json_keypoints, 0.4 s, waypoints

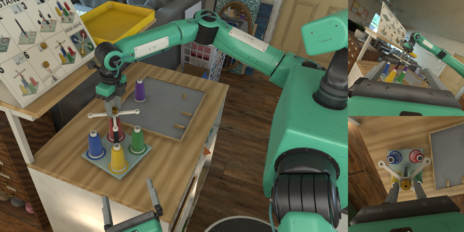R 680 2 228, 0 0 -100, -8 -100 0, 40. L 464 305 249, 62 -76 20, -77 -53 36, 110. Base. Camera 243 677 865, 23 -73 -64, -93 -35 7
{"right": {"points": [680.0, 2.0, 348.0, 682.5, 32.1, 228.1, 677.5, -27.5, 227.9]}, "left": {"points": [389.6, 395.9, 225.1, 414.3, 270.3, 272.5, 513.9, 339.4, 225.4]}, "base": [0.0, 0.0, 0.000]}

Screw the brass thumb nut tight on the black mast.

{"right": {"points": [679.7, 1.9, 348.2, 657.3, 21.8, 228.3, 702.4, -17.5, 228.2]}, "left": {"points": [389.5, 395.9, 225.3, 414.2, 270.3, 272.6, 513.7, 339.5, 225.7]}, "base": [0.1, 0.1, 0.000]}
